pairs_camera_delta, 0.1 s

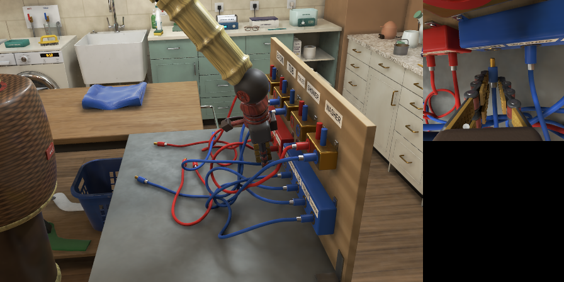R 150 54 1114, 21 66 73, 8 73 -68, 16. Base. Camera 664, -4 -90 -44

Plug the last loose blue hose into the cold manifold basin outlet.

position x=+13 y=-1 z=-2 rotation rx=+0.0 ry=+0.4 rz=+0.2 grip=-16
